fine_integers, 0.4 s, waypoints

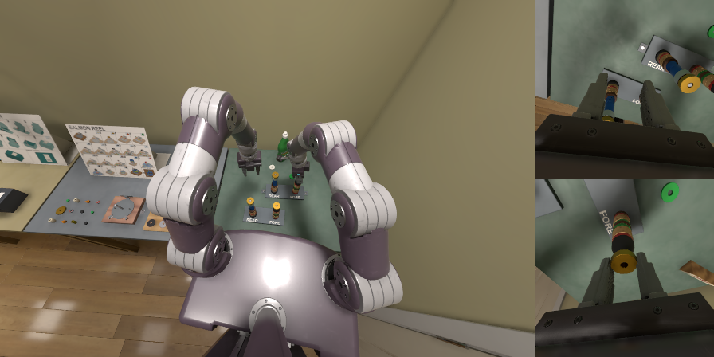R 484 -59 169, 1 -21 -98, 100 1 1, 33. L 435 168 229, 0 0 -100, 30 -96 0, 46. Base. Camera 10 13 912, 51 10 -86, 18 -98 0
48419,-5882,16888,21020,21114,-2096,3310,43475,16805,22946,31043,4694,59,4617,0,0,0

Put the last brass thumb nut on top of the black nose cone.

48432,-5856,16698,21010,21102,-2077,4610,43410,16859,22952,31082,4684,29,4717,-41,32,2
